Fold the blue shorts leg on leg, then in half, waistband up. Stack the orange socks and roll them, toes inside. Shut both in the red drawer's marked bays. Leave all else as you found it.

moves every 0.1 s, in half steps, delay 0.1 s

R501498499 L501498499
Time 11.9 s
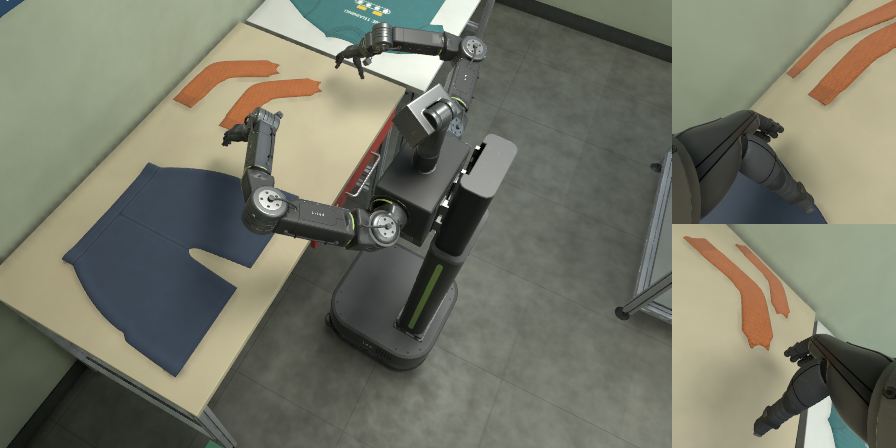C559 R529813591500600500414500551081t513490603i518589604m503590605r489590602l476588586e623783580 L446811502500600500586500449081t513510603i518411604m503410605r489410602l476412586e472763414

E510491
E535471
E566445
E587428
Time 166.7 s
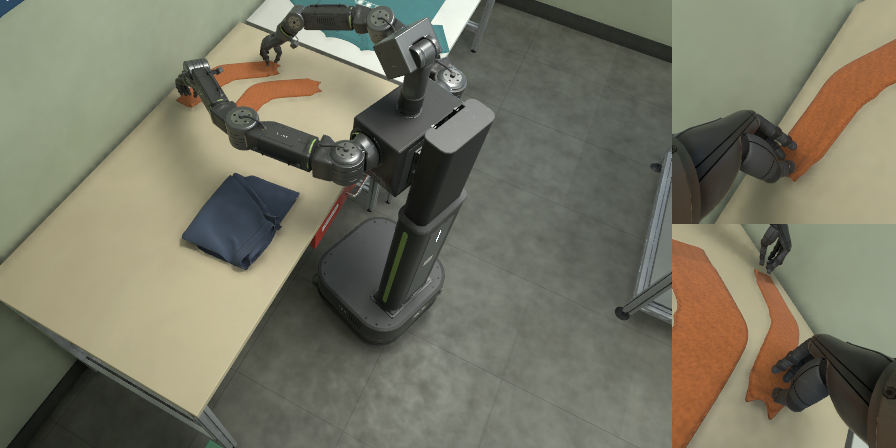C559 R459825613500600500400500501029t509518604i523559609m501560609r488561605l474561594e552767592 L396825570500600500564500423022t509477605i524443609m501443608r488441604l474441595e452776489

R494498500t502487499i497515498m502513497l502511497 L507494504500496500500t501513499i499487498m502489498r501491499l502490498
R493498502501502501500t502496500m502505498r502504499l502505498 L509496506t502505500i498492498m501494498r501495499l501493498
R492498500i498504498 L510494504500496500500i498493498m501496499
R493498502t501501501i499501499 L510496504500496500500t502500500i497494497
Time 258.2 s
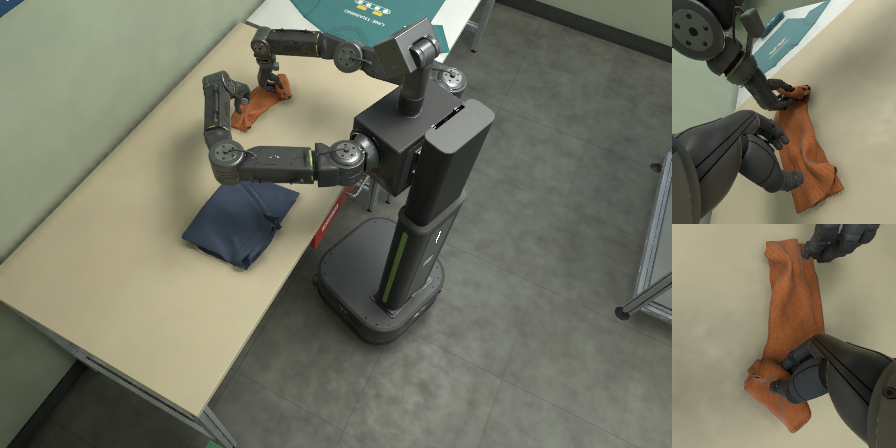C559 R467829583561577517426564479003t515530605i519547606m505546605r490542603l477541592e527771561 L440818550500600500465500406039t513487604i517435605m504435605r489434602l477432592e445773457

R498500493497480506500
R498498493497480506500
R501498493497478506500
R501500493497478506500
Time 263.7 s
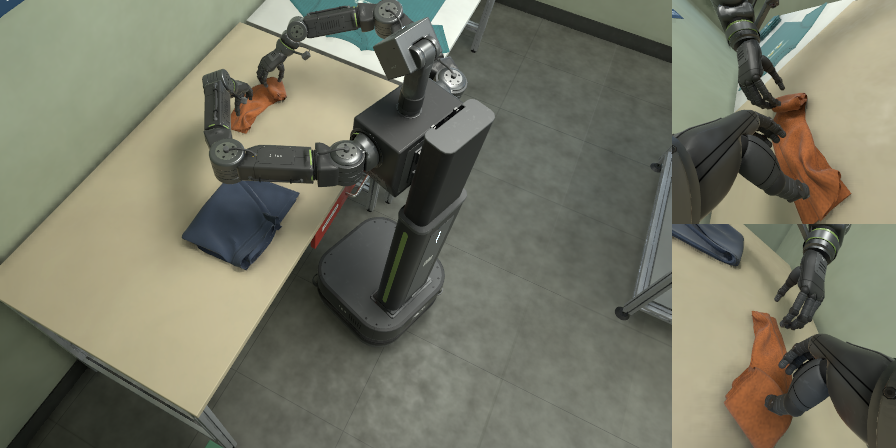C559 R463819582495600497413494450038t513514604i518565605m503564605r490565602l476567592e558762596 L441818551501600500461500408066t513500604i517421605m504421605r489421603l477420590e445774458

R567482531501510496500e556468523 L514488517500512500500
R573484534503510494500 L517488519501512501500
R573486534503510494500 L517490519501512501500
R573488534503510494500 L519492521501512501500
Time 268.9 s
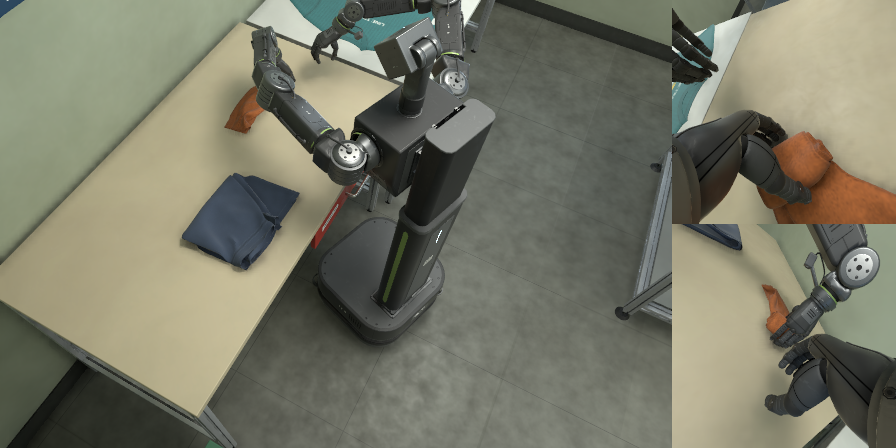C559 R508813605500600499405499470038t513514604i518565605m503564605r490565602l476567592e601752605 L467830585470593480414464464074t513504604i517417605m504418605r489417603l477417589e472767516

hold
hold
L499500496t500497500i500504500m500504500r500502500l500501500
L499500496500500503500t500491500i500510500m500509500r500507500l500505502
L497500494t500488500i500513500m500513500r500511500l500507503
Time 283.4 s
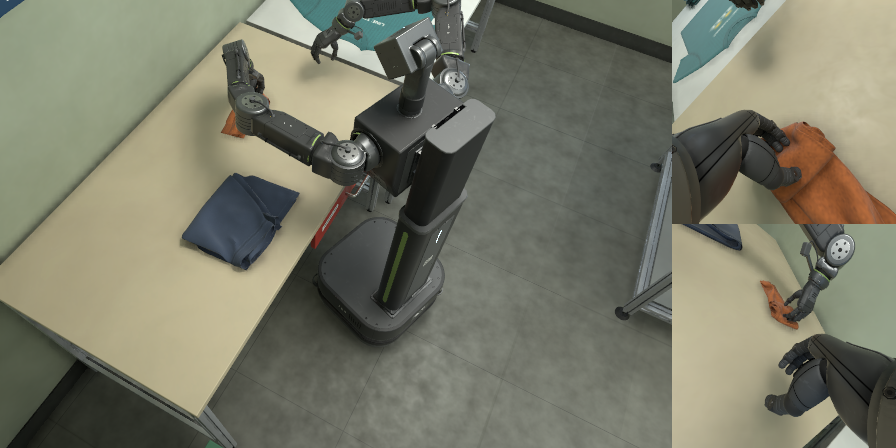C559 R508813605500600499405500470038t513514604i518565605m503564605r490565602l476567592e601752605 L447829572487594467448465422031t513482604i517438605m503438605r489439602l477438592e457772499

Lt500504500i501496500m500495501r500497500l500496500
L501498496t500509500i501490500m500489500r500491500l501491500
L501496496501500499500t500514500i501483499m500482499r500488500l501489500
L500494494504500499500t500517500i500477498m501477498r500485500l501487498
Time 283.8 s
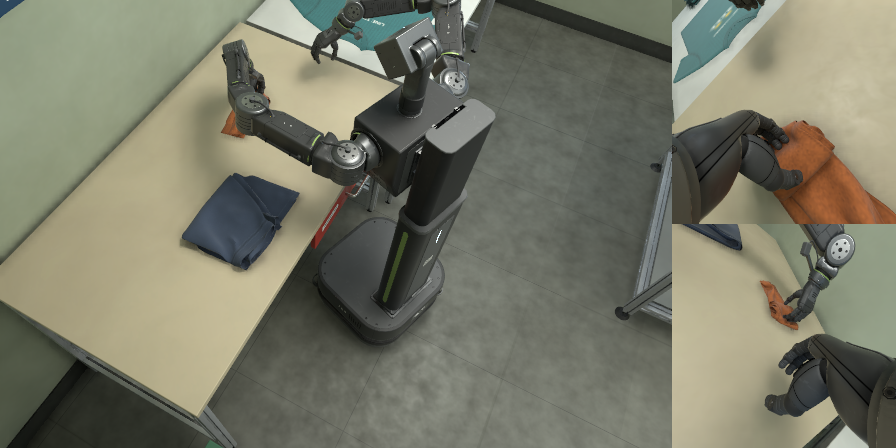C559 R508813605500600499405500470038t513514604i518565605m503564605r490565602l476567592e601752605 L447829572487594467448465422043t513487605i518431605m503431605r489433602l477431592e457772499

L498492493506500497500t500518500i500477497m501473497r500482500l500488496
L497490492507500496500t500516499i500479494m501475496r500484500l500491496
L497488492508502494500i500487494m500481496l500493497
L498486493508502494500i500498499m500490498l499494497
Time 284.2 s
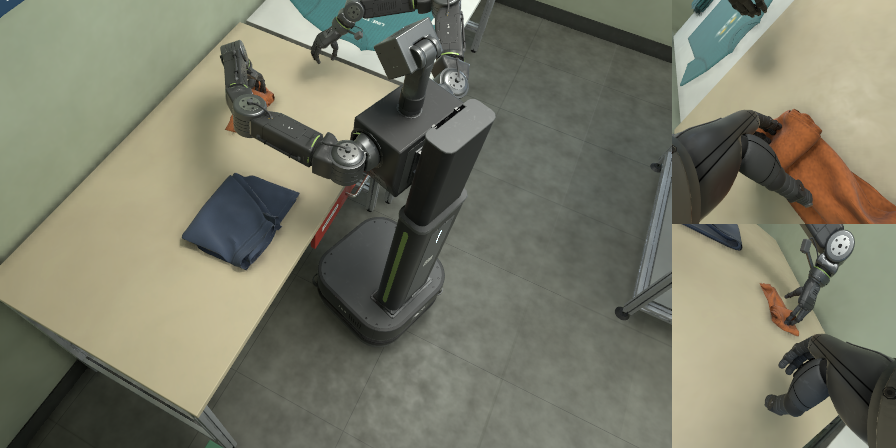C559 R508813605500600499405500470038t513514604i518565605m503564605r490565602l476567592e601752605 L446827572489595471447469421081t512508604i518403601m504401602r489412603l477418589e456772496

Re496504501 L500486494508500494500i500506503m500498500l499495497e496494490
L500486494507500496500i500507503m499511504
L500486497507500496500m499514504
L501486499508500494500i500503501m500512503
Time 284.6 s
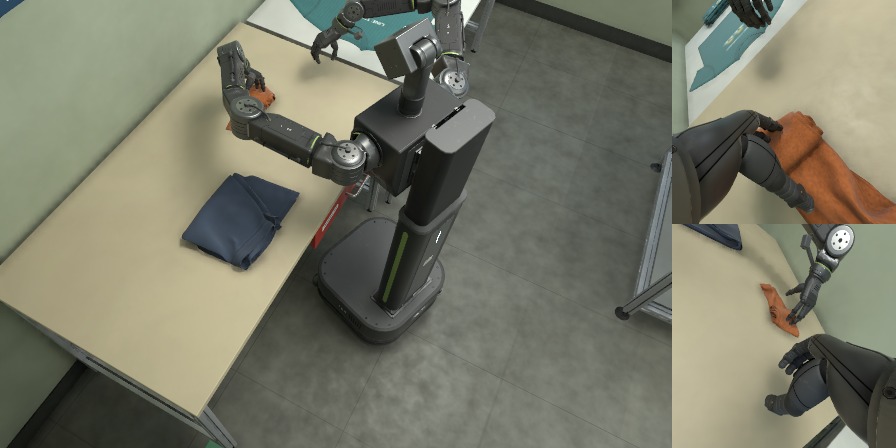C559 R508813605500600499405500470038t513514604i518565605m503564605r490565602l476567592e601752605 L446825571491597475445475420081t512511603i518409604m504402603r489410602l477414587e454771494

L503486500508500494500m500506501
L504486501508500494500
L506486503508500494500
L507486504508500494500
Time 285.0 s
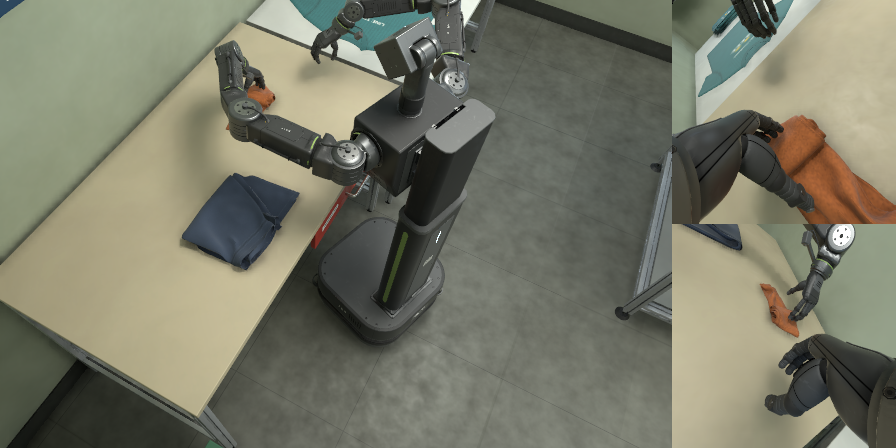C559 R507813605500600499405500470038t513514604i518565605m503564605r490565602l476567592e601753605 L446823572495598480445481419081t512510603i518411604m503410605r489410602l477415587e453771492

L506486506507500496500
L504490504506500497500
L503492503
L503496500501500499500
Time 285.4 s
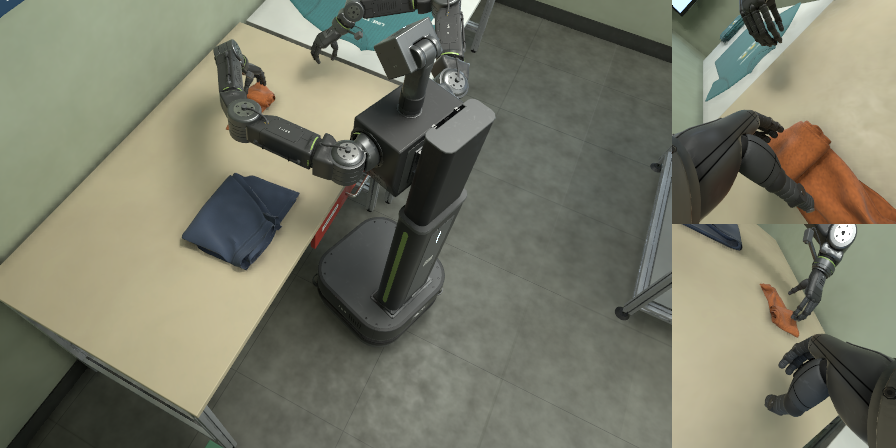C559 R508813605500600499405500470038t513514604i518565605m503564605r490565602l476567592e601753605 L447821573497599484444485418081t512510603i518411604m503410605r489410602l477415587e453771491

hold
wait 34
L503498497t500491501i500509501m500506500r500505500l500505503
L503498497501498499500t500485501i500515501m500512500r500510500l500509504
L504500496504496499500m500513501r500511500l500504502
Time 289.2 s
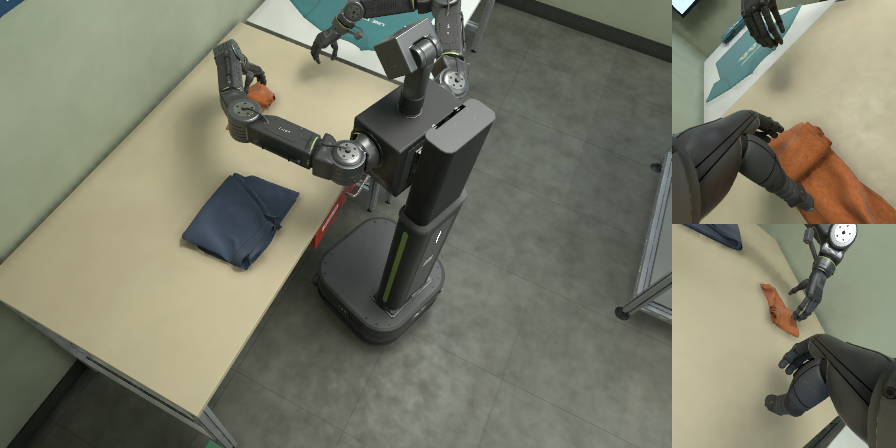C559 R508813605500600499405500470038t513514604i518565605m503564605r490565602l476567592e601753605 L447821573498599484444486418081t513509604i518413605m503412605r489412603l477416588e453771491

L506502494506496497500t500495500i500506500m500506500r500510500l500503501
L506506494506494497500t500498500i500502500m500505500r500504500l500503501
L506508494506494497500t500499500r500503500
L503510494504494496500
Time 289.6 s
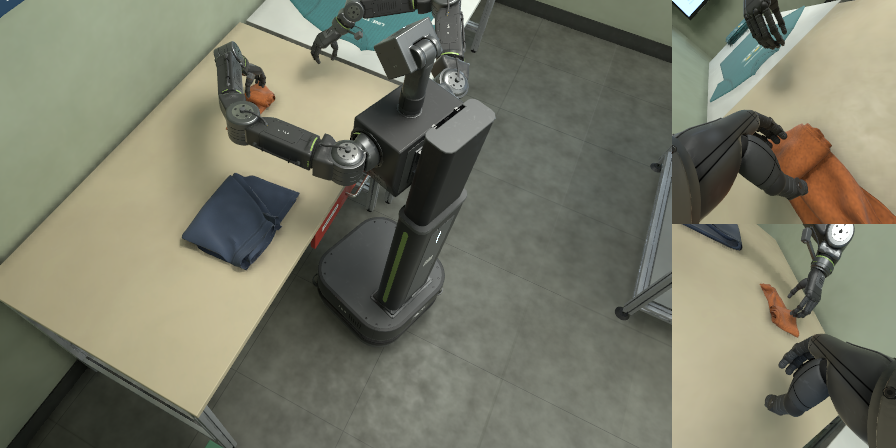C559 R508813605500600499405500470038t513514604i518565605m503564605r490565602l476567592e601753605 L448821573499599487446489417060t513497604i518425605m503423605r489424603l477422591e452772489

L504512496506494494500
L503514497
L503516497504496499500
L501518499504498499500
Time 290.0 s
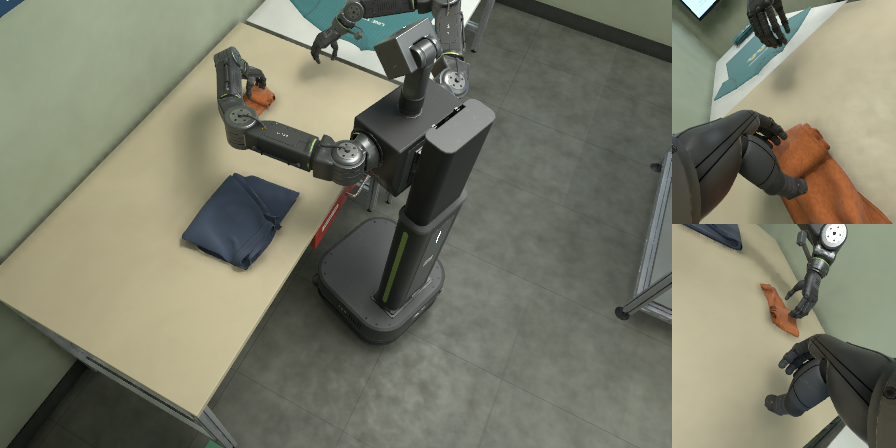C559 R508813605500600499405500470038t513514604i518565605m503564605r490565602l476567592e601753605 L449824573502599490449492415057t513496604i518426605m503426605r489425603l477424591e451773487

L501522499
L503526500
L503526500503500500500
L503522500
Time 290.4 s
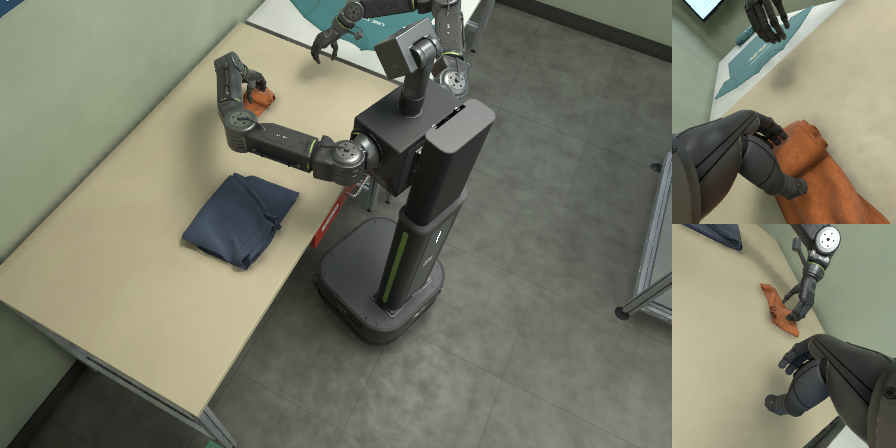C559 R508813605500600499405500470038t513514604i518565605m503564605r490565602l476567592e601753605 L449828573503600491449494414057t513496604i518426605m503426605r489425603l477424591e451776486

L501516499
hold
hold
hold
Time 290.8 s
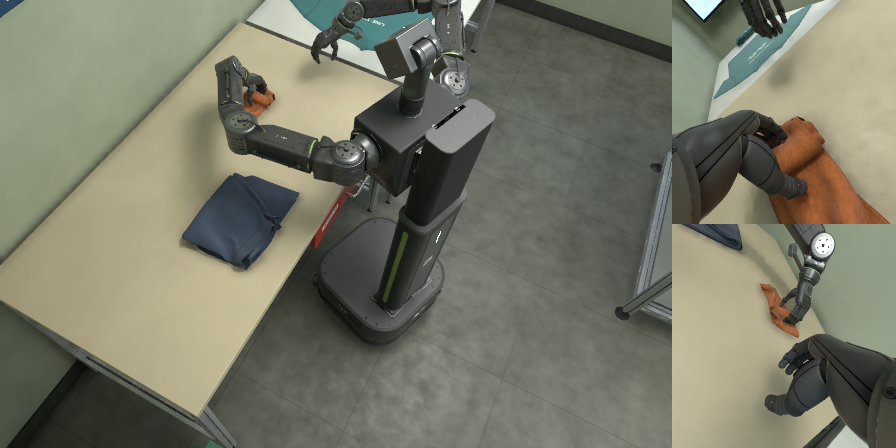C559 R508813605500600499405500470038t513514604i518565605m503564605r490565602l476567592e601753605 L449831573503600492449495414057t513496604i518426605m503426605r489425603l477424591e451778486

L500502497501500499500t500497500i500504500m500503500r500502500l500504500
L501502496503500497500t500491500i500509500m500508500r500508500l500510500
L500500494t500488500i500513500m500512500r500511500l500513500
Lt500488500i500512500m500512500r500512500l500510500
Lt500497500i500501500m500500501r500506500l500503500
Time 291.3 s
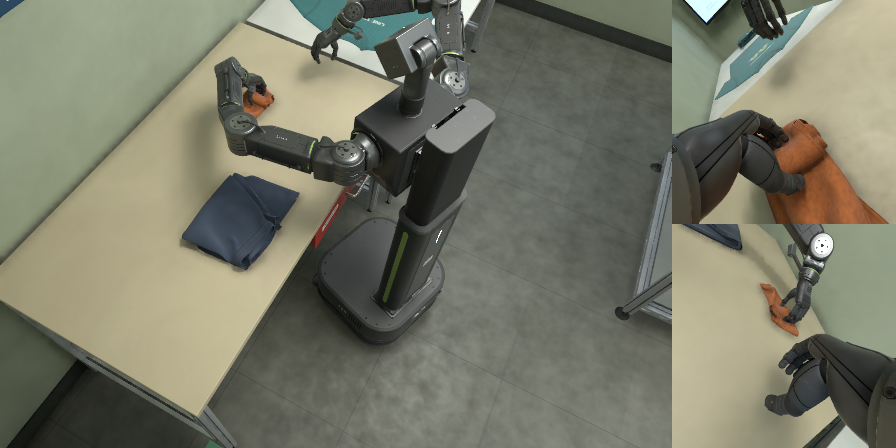C559 R508813605500600499405500470038t513514604i518565605m503564605r490565602l476567592e601753605 L449831573504600494449497414042t513489604i518434605m504433605r489432603l477434592e451778485

Lt501485497i500507499m500502500r500506500l500502500
Lt502473491i499514496m500506498r500505500l500503500
L500500497497500500500t503468488i499518495m500510497
L500500497496500501500t502478491i499514496m500509498r500505499l500505500
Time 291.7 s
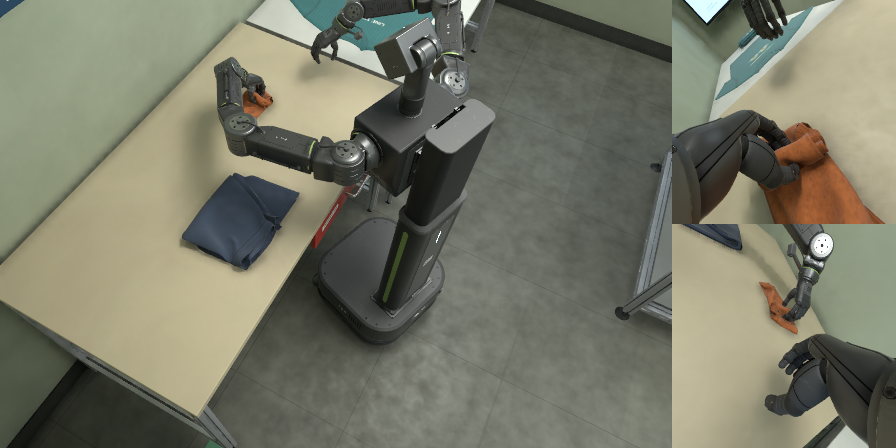C559 R508813605500600499405500470038t513514604i518565605m503564605r490565602l476567592e601753605 L449831573505600494449497414018t513472602i518443604m504439604r489441603l477439592e451778485

L501498499494500503500t501491497i500510498r500505500l500505500
L501498499493500504500t500496500i500508499m500504500r500505500l500505500
L501498499493500504500t500500501i500506499m500503500r500505500l500504500
Lt500501501i500505499r500505499l500504500
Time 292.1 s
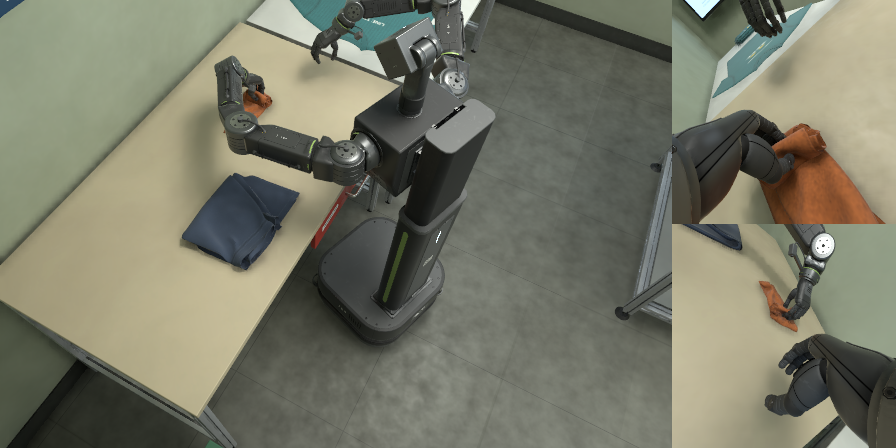C559 R508813605500600499405500470038t513514604i518565605m503564605r490565602l476567592e601753605 L449831573503600491449494414007t514465601i517447604m503445604r489446603l477445592e451778487

L500498497497500503500t500502501i500503500m500502501
Lt499503501i500502500m500501501
Lt499503501i500501500r500502500l500501500
Lr500502500l500502500
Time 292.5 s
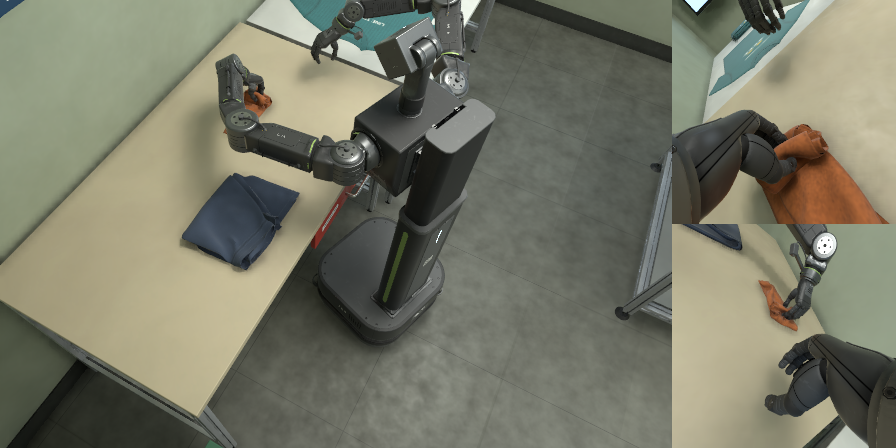C559 R508813605500600499405500470038t513514604i518565605m503564605r490565602l476567592e601753605 L449831573502599488449491414010t514470603i517448605m503446605r489450602l477449592e451777487

Lt500502501
hold
Lt500501500
L501498499501500499500
L501496499506500497500
L501492496508500494500t500501500e497500489
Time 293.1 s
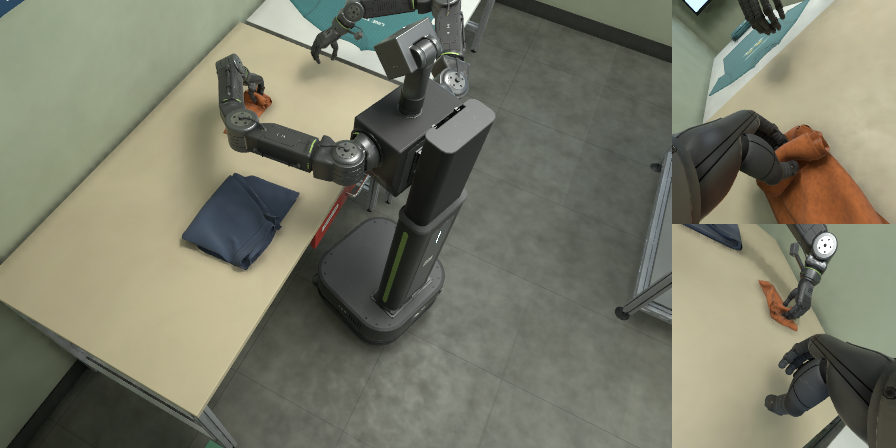C559 R508813605500600499405500470038t513514604i518565605m503564605r490565602l476567592e601753605 L449830573502599489449491414013t513474604i517448605m503447605r489451602l476451592e451777487

L501488496513498493500
L501484496518498490500
L500482497524498487500
L500480497527498487500
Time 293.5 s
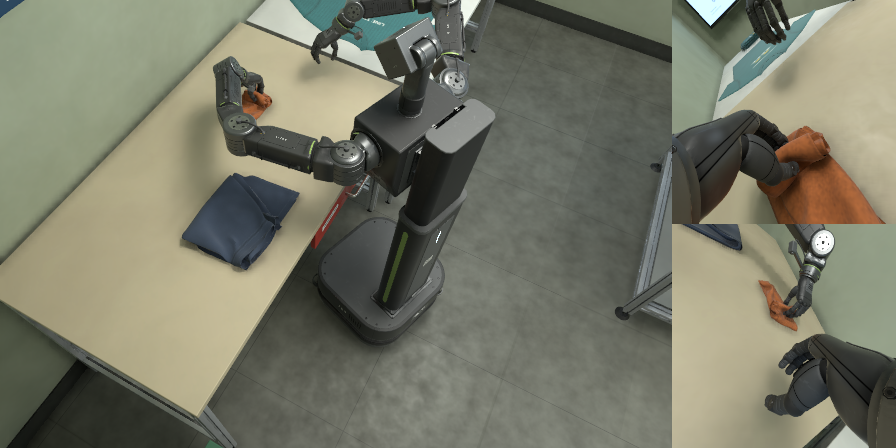C559 R508813605500600499405500470038t513514604i518565605m503564605r490565602l476567592e601753605 L449829573506600495450499414014t513475604i517448605m503447605r489451602l476451592e450777484

L501482499528498485500
L501482499528496485500
L501484499529496484500
L503484500529496484500
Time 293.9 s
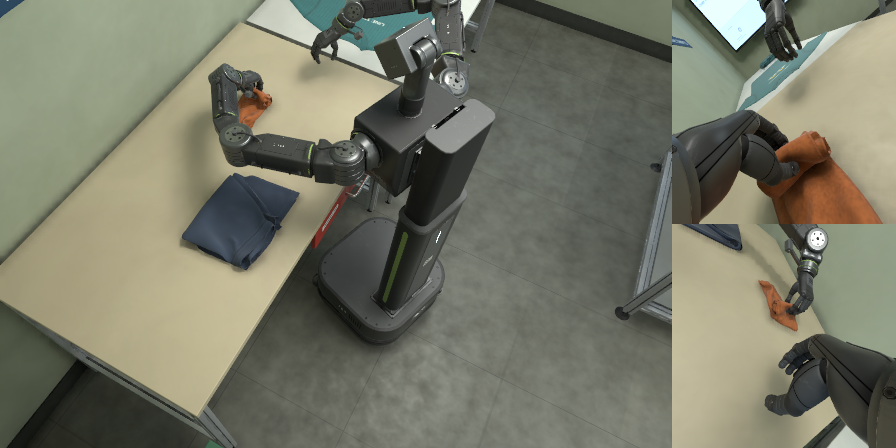C559 R507813605500600499405500470038t513514604i518565605m503564605r490565602l476567592e601753605 L449825573515598514452520414014t513475604i517448605m503447605r489452602l476451592e449781478

L503486500529496484500
L503488500529496484500i500499500
L501492499528498485500
L501496496528498485500e504534482
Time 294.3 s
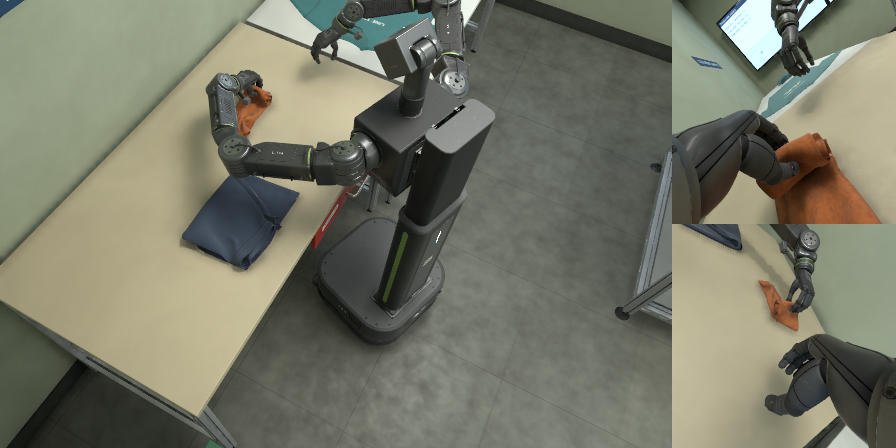C559 R507813605500600499405500470038t513514604i518565605m503564605r490565602l476567592e601753605 L450823574524592531457539418015t513475604i517448605m503447605r489452602l476451592e448787473

L500500494528498485500
L500502492529496484500
L498502490529496484500
L498504490529496484500
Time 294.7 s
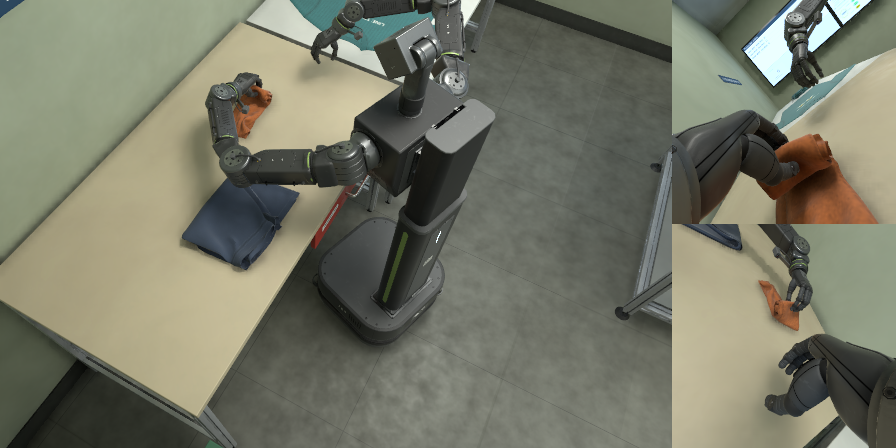C559 R507813605500600499405500470038t513514604i518565605m503564605r490565602l476567592e601753605 L450823574531583546462556426015t513475604i517447605m503447605r489452602l476451592e449793469

L498506487528496485500e521560484
L495512485521496490500e521554487
L494516483514496494500e518544487
L494518483e514530491
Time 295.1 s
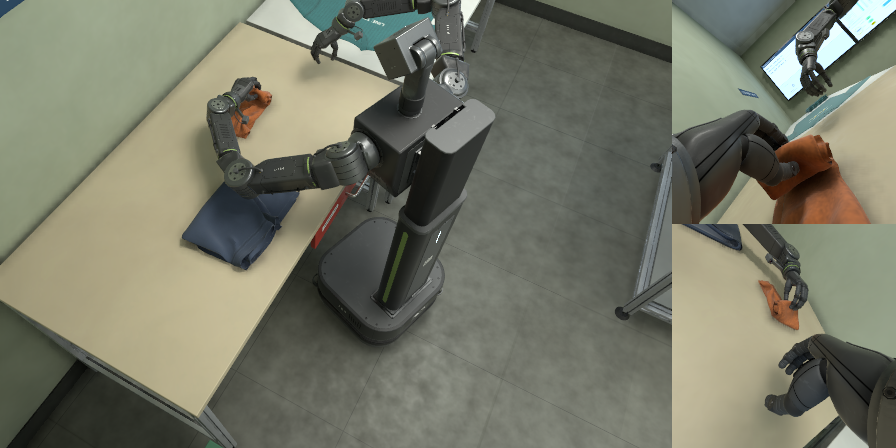C559 R507813605500600499405500470038t513514604i518565605m503564605r490565602l476567592e601753605 L449824572536572559469569435015t513475604i517447605m503447605r489452602l476451592e452803465

L495520485504498499500e513524493
L497516486501498499500e508518494
L498512490
L498504493
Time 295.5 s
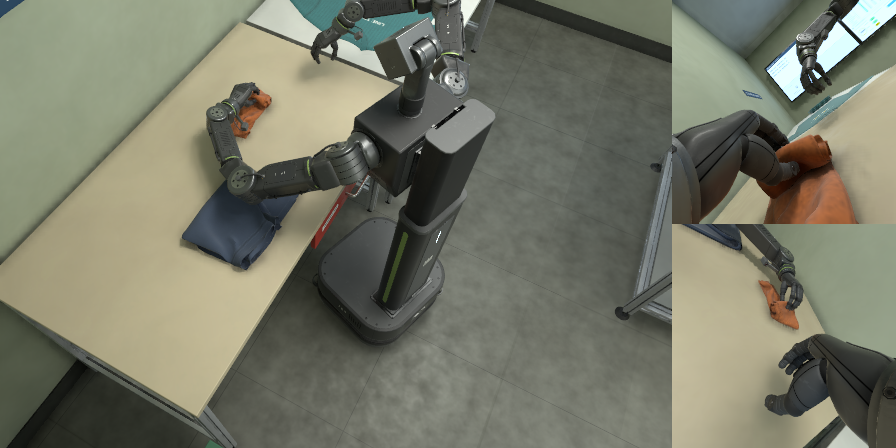C559 R507813605500600499405500470038t513514604i518565605m503564605r490565602l476567592e601753605 L448827570536570561471571436015t513475604i517447605m503447605r489452602l476451592e454807463

hold
hold
hold
L500500494486498506500m500499500
L500500492472496512500t499505501i500495501m500495501r500494501l500495501
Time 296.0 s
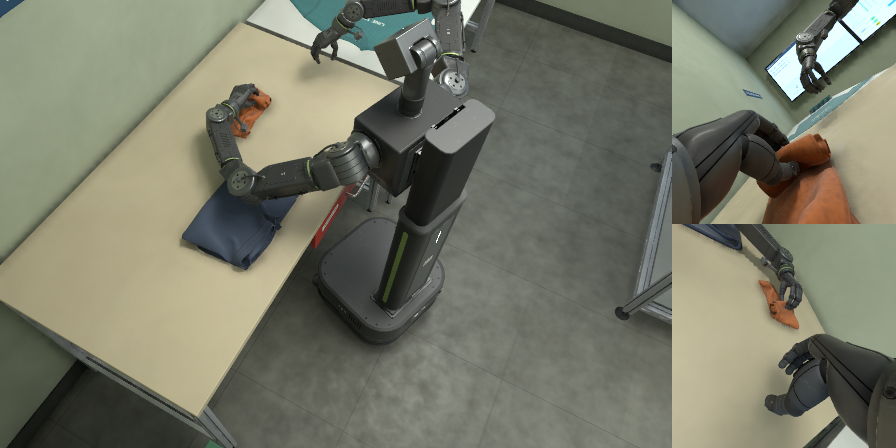C559 R507813605500600499405500470038t513514604i518565605m503564605r490565602l476567592e601753605 L447827569536570561471571436015t513475604i517447605m503447605r489452602l476451592e454808462

L497496489461496518500t499513501i500486501m500486501r500487501l498484502
L497492486459498519500t500518500i500481500m500483500r500478500l500478501
L495490485459500519500t500515500i500485500m500486500r501482499l499481499
L494492483462500516500r501488499l501489498
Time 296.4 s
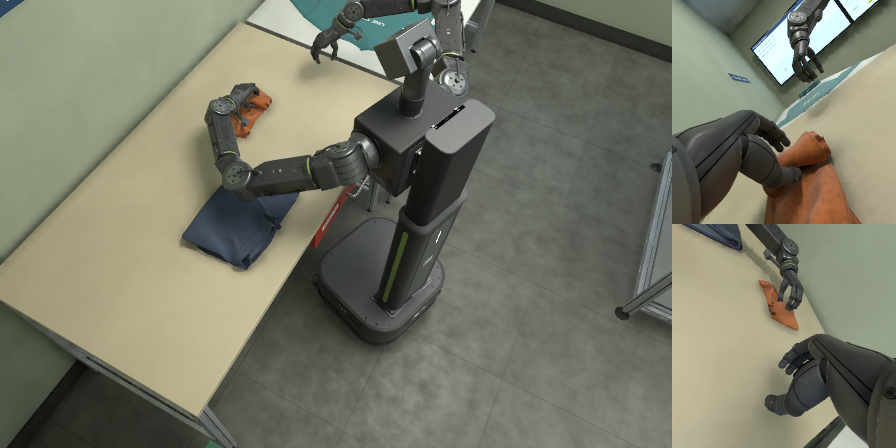C559 R507813605500600500405500470038t513514604i518565605m503564605r490565602l476567592e601753605 L447828568528584547467554423038t512485605i517435606m503435606r489439603l475436594e451800461

L491492480465500516500r500494499l502496499
L491492478466500515500e487448510
L491490478469500515500r500499500
L492490476472500512500l500499500
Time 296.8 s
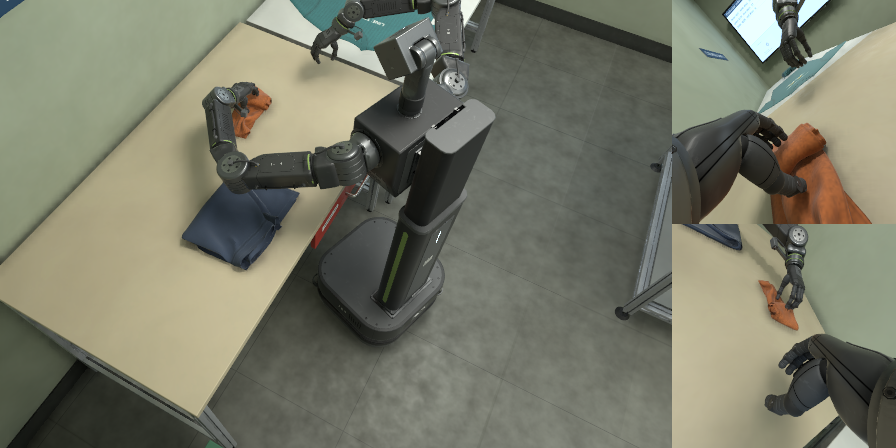C559 R507813605500600499405500470038t513514604i518565605m503564605r490565602l476567592e601753605 L445827564519594527462533413054t512494605i517427606m503428606r489426602l477425592e448791462

L492492476475500512500
L491494475476500510500
L491496475478500509500
L490496473480500509500
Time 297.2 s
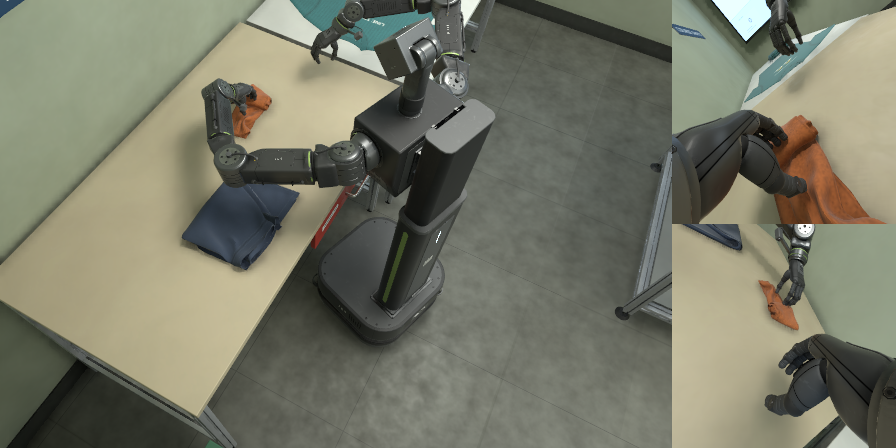C559 R507813605500600499405500470038t513514604i518565605m503564605r490565602l476567592e601753605 L443826559512599512461516409054t512495605i517427606m503428606r490426602l477425592e447784463

L491496475480500509500
L492496476482500507500
L494498480483500509500
L495500482485500507500
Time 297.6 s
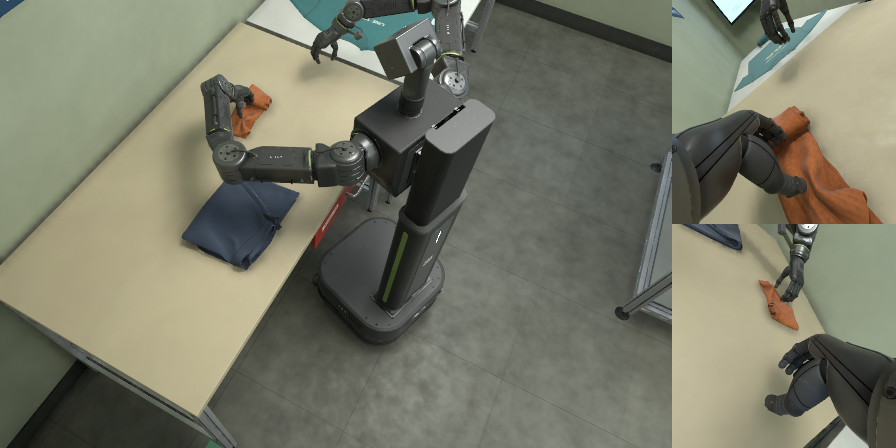C559 R507813605500600499405500470038t513514604i518565605m503564605r490565602l476567592e601753605 L441826555507600500460503408054t512495605i517427606m503428606r490426602l477425592e446781463

L497500486485500507500
L497502489485500507500
L498502493
L499500496494500503500
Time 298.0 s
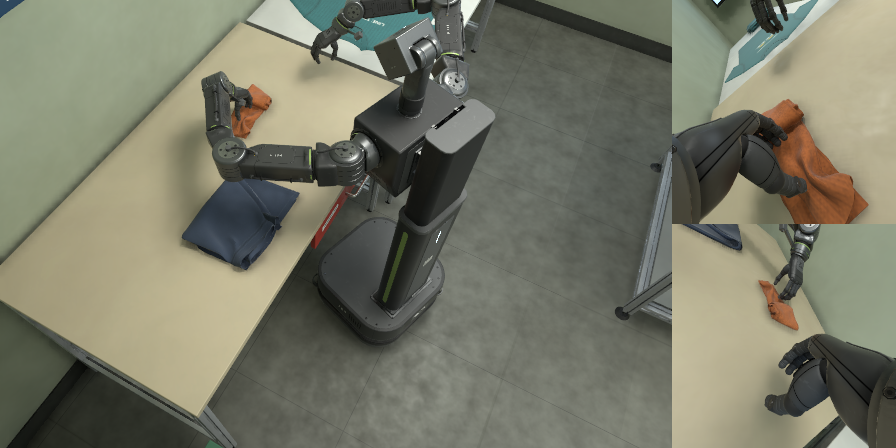C559 R507813605500600499405500470038t513514604i518565605m503564605r490565602l476567592e601753605 L440826552503599490461492408054t512495605i517427606m503428606r490426602l477425592e446779464

L500498497
hold
hold
L504494501i500499500r500503500l500503500
L504486504500502500500t501492500i500503500m500503499l500503500
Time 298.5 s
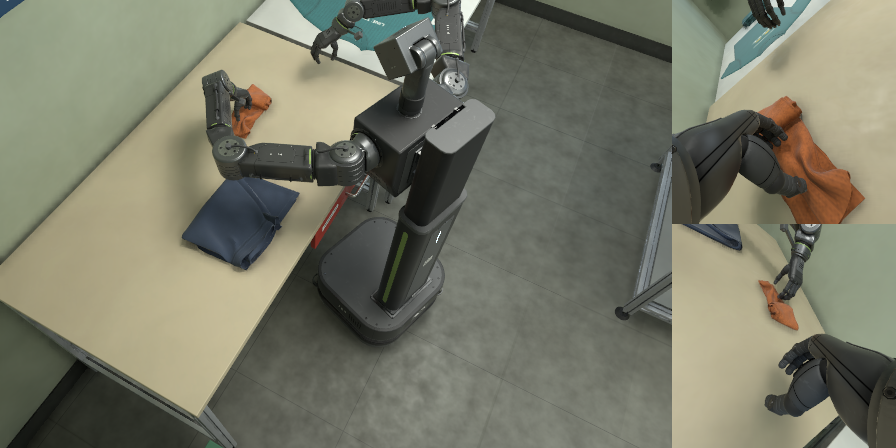C559 R507813605500600499405500470038t513514604i518565605m503564605r490565602l476567592e601753605 L439827551502599488461489409054t512495605i517427606m503428606r490426602l477425592e446779465

L506476511499504499500t500499500i500501500r500502500l500501500
L506468520497506500500t500495500i500503500r500501500l499499499
L510466530494506503500t501485498i500509500m500505500l499498499
L516470541490508504500t500498500i500501500m500501501l499498499
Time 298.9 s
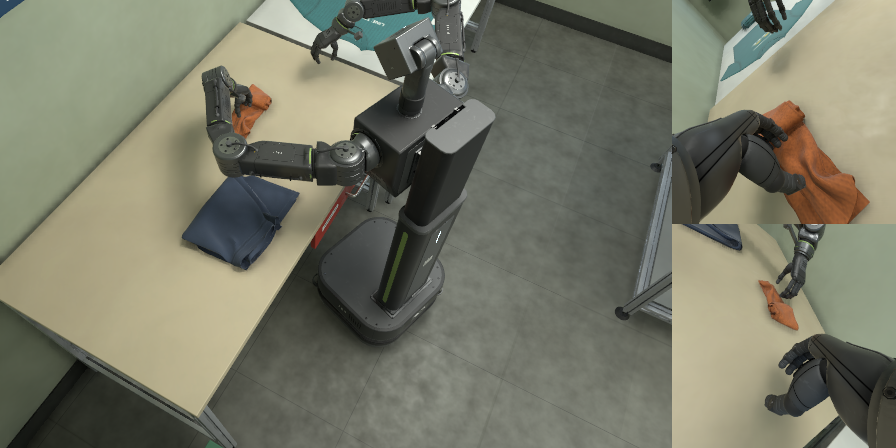C559 R507813605500600500405500470038t513514604i518565605m503564605r490565602l476567592e601753605 L440823553502599487459489410049t513491605i517429606m503430605r490429602l478430593e446778467

L522478549487508507500t500504500m500499501l500498499e514474572
L525486555485506507500m500497500l499497499e518468582
Re496504501 L528490557483506509500e526464586
L532494559483506509500l499496499e534462588
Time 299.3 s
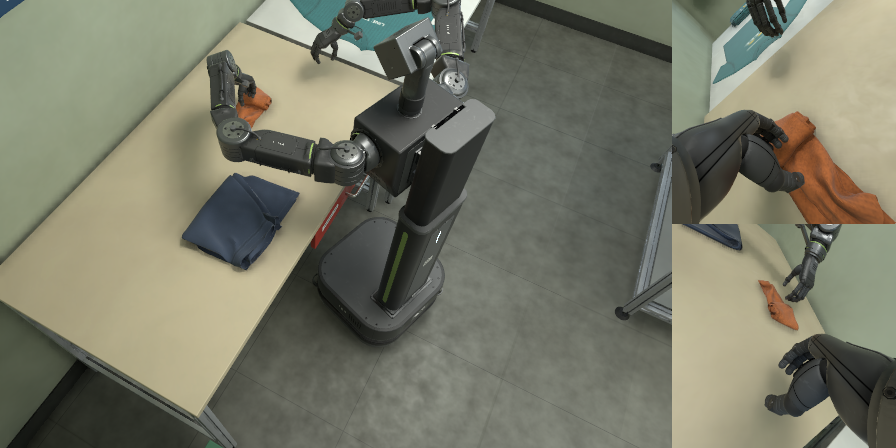C559 R507813605500600500405500470038t513514604i518565605m503564605r490565602l476567592e601753605 L443819561498598480455481413046t513489605i517430606m503431606r490429602l478432593e448773479

L534498560483506512500e541460595
L537502563482506513500e553464601
L535508562479506513500e566474608
L535514556479504513500e571488605
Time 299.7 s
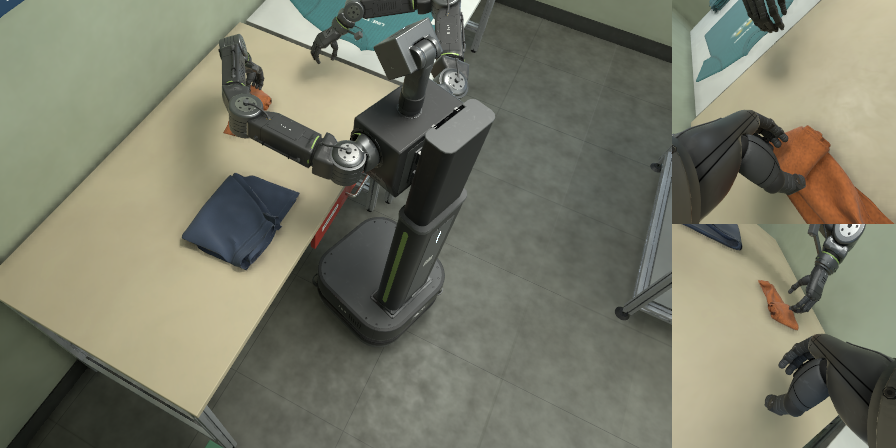C559 R507813605500600499405500470038t513514604i518565605m503564605r490565602l476567592e601753605 L448819572492595469454469417048t513491605i517430606m503430605r490429602l477430593e455767495

L526522539483504512500l500498499e559506582
L516528524487502510500l500497499e546516556
L507538507493502507500e526520531
L501544499496502504500l499497499
